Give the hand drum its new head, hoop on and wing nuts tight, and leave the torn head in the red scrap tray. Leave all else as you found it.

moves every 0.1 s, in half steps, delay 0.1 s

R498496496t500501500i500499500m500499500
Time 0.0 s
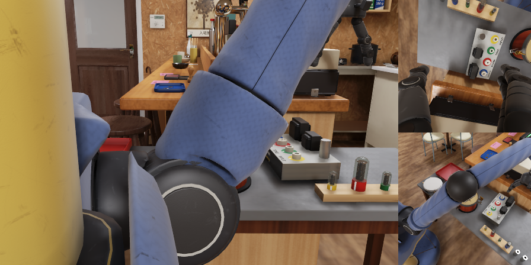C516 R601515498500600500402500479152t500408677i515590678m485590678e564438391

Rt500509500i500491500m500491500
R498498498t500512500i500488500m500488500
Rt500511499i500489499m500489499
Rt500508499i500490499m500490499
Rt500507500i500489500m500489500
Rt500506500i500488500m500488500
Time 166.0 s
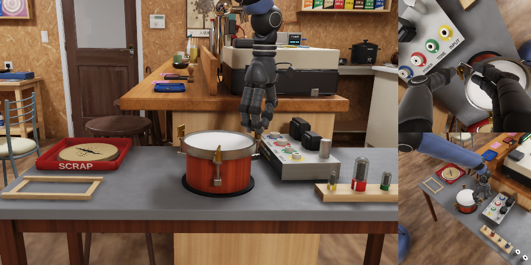C516 R540556465500600500438500422036t500468677i515527678m485526678e501405378

R463496461t500501500
R450498482t500504500
R453498510t500505499
R463498533t500505499
R486500545t500503499
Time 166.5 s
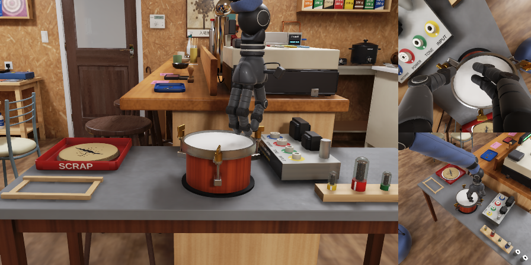C516 R530556465500600500438500422031t500473677i515527678m485526678e500402376

R512498547
R535498535
R547498512t500496501
R547496484
R535494463t500495502
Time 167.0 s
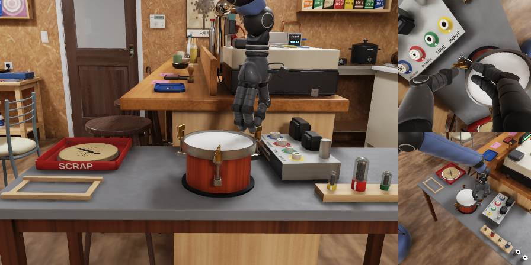C516 R539557471500600500438499422030t500474676i515527678m485526678e500407381

R511496447
R485496445
R463496461
R450498482t500503499
R451498510
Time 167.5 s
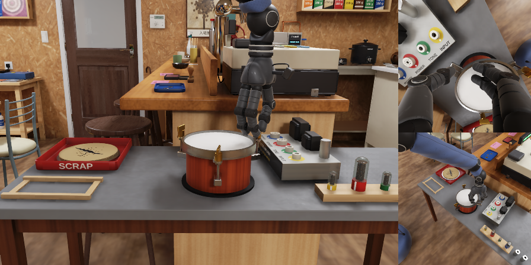C516 R534557461500600500438500422035t500469678i515527678m485526678e501402374

R463498533t500503499
R488498547t500502499
R512498547
R535498533t500498500
R547498512
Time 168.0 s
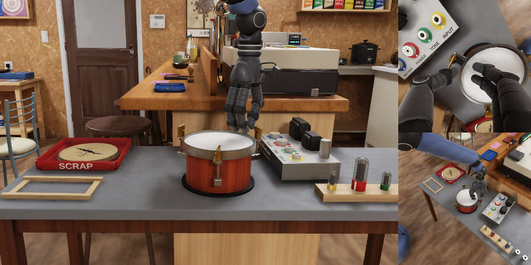C516 R534557472500600499438499422028t500476675i515527678m485526678e500407381

R547496484t500496501
R535496463t500496502
R512496449t500496502
R485496445
R462496459t500501500
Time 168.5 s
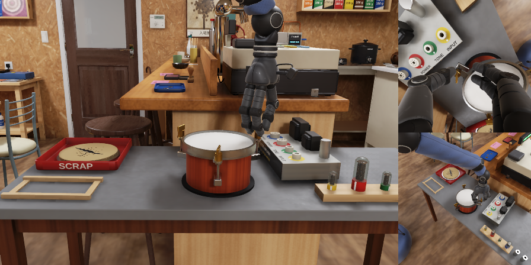C516 R539557464500600500438500422036t500468678i515527678m485526678e502404375

R450498480
R453498510t500505499
R463498533t500504498
R488498547t500503499
R512498547
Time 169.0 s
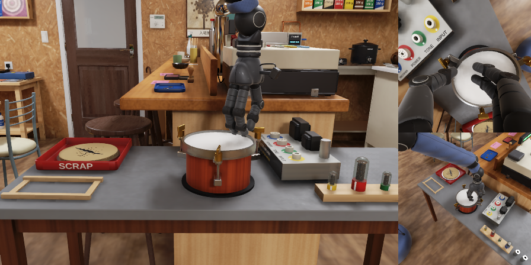C516 R531557469500600500438500422029t500475676i515527678m485526678e500404378

R535498533t500498501
R547498512t500496501
R545496484t500495501
R533496465t500495501
R517496466t500496501
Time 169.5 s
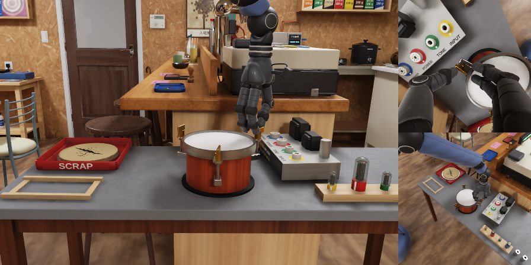C516 R540557469500600500438500422033t500471677i515527678m485526678e501407379

R504496480
hold
Rt500502500
hold
Rt500503499
